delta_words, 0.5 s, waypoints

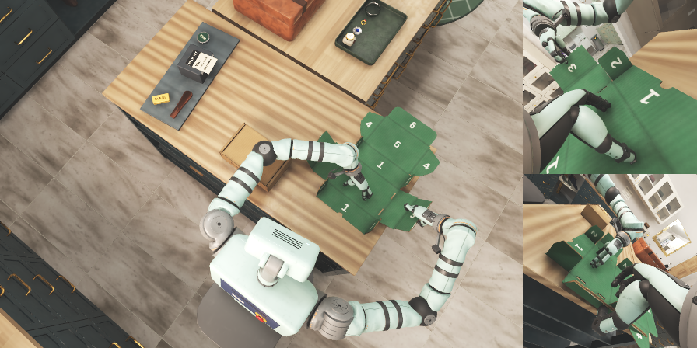R 481 1344 225, -9 99 11, -65 -14 74, 25, tips 14 14 91, 13 66 92, 5 37 62. L 306 1430 336, -6 99 -16, -80 4 59, 80, tips 13 8 104, 17 -85 106, 4 -86 105. Base. Camera 1444, -4 96 28, 100 4 0

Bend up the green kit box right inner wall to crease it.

R left 15 up 19 near 5 tipleft 1 close 1t499500500i500500500m500500500 L left 1 down 11 tipleft 1 close 15t498495501i500498500m499500501 B500500500
